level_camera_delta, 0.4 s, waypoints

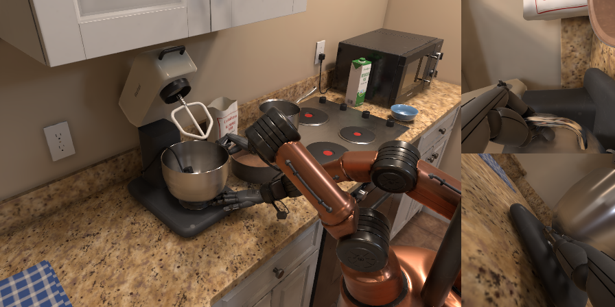R 15 756 854, -41 91 3, -91 -41 9, 25, tips 47 87 63, 22 120 81, 3 129 85, -15 121 82. L -40 614 985, -79 59 -18, 51 47 -72, 0, tips 11 -50 94, 19 -20 93, 5 -45 58, -9 -36 46. Camera 1670, 0 53 85, 100 0 0

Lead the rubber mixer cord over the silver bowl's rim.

R501500499500500500501t501500500i500501500m500501499r500500500 L499500499500500500500t505489493i503514486m500504499r500500501
